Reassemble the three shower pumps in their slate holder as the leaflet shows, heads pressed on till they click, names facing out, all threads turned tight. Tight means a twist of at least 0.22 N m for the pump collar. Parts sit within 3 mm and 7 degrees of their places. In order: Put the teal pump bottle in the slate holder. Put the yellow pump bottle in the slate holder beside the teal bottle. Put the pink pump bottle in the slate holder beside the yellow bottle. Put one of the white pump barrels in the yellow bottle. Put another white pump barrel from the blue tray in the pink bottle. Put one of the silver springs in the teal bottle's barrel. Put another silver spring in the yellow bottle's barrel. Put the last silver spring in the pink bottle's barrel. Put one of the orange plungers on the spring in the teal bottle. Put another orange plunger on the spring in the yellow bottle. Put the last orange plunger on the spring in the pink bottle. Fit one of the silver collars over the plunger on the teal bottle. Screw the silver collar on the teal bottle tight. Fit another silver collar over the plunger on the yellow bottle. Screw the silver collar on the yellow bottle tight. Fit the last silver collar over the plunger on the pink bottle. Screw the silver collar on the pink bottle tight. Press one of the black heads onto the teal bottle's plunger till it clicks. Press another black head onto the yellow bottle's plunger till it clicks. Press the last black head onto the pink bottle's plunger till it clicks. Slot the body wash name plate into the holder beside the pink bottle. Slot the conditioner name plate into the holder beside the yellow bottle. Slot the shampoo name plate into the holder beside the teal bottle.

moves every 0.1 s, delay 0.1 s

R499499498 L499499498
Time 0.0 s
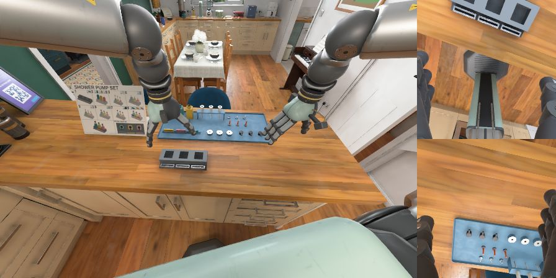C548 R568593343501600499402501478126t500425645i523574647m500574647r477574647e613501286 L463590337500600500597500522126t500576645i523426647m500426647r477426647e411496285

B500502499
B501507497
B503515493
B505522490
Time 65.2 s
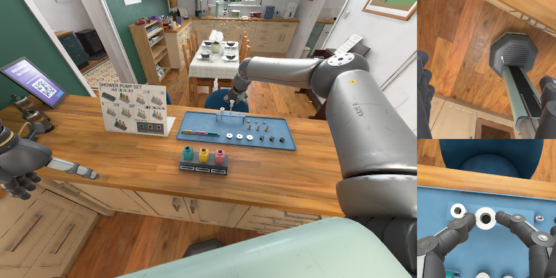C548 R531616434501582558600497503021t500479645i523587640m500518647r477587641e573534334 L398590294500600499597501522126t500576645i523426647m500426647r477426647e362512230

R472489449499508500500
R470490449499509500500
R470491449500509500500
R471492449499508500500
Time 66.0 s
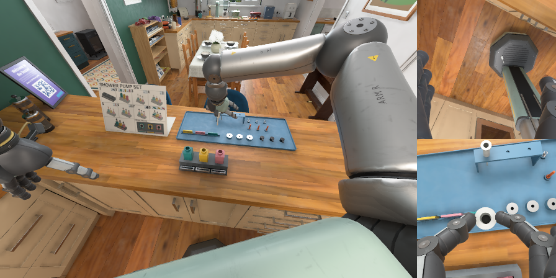C548 R507607391514582556598497480021t500479645i523587641m500518647r477587641e558517330 L398589294500600499597501522126t500576645i523426647m500426647r477426647e362511230

R472492449499508500500e450466481
R474494452499508500500e449468477
R480502460499507499500e455480480
R485510470499505500500e467495490
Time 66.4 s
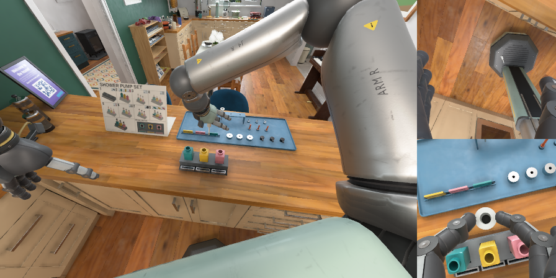C548 R496604373520581555595497470021t500479645i523587641m500518647r477587641e543506324 L398590294500600499597500522126t500576645i523426647m500426647r477426647e362511231

R493513484499503500500
R499512494
R502507499
R502502499
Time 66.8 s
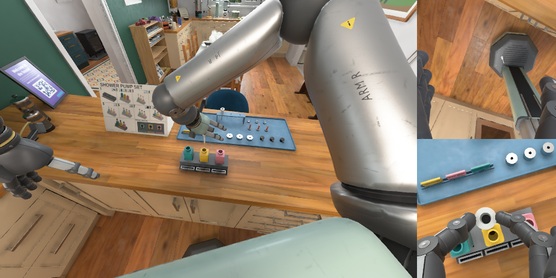C548 R492609365523582553594496465021t500479645i523587641m500518647r477587641e533506322 L398590295500600499597500522126t500576645i523426647m500426647r477426647e363511231

hold
hold
R500499494
R500500488
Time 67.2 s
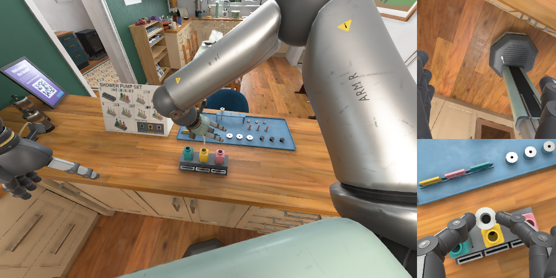C548 R492610365523582553594496465021t500479645i523587641m500518647r477587641e533506322 L398590294500600499597500522126t500576645i523426647m500426647r477426647e362512231

R500502479e490492491
R501507474e485491488
R501516480e485503496
R501526491e488515506
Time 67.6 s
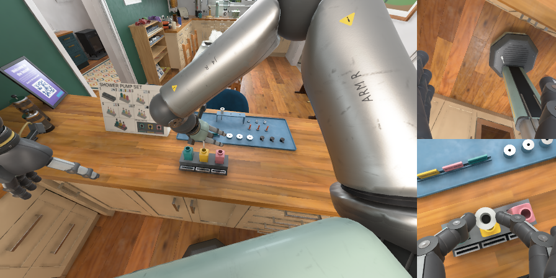C548 R491611357522581553594497466021t500479645i523587641m500518647r477587641e529503318 L398590294500600499597501522126t500576645i523426647m500426647r477426647e362511231

R502529498
R502527500
R502523500e495520511
R502518499e498518510
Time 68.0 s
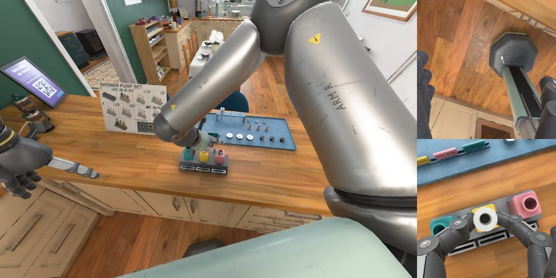C548 R492622355523582553594496466015t500481644i523587641m500514646r477587641e524510321 L398589295500600499597500522126t500576645i523426647m500426647r477426647e363511231

R501517497
R501518497
R501515499
R501511500m500497499
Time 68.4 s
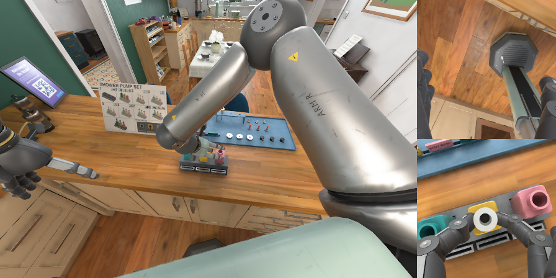C548 R492631355523582553594496466015t500481644i523587641m500514646r477587641e522517324 L398589294500600499597500522126t500576645i523426647m500426647r477426647e362511231

R502506499t500501500m500499500
Rt500499500m500500501
Rt500498500m500501500
hold
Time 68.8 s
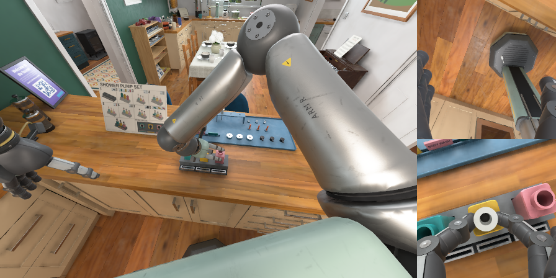C548 R491632356523581554594497466016t500481644i523587641m500515646r477587641e522519325 L398590295500600499597500522126t500576645i523426647m500426647r477426647e363511231

R502504498t500499501m500501500
Rt500497500m500503500
Rt500492501i500505497m500508501r500505497
Rt500490500i500510493m500510500r500510493
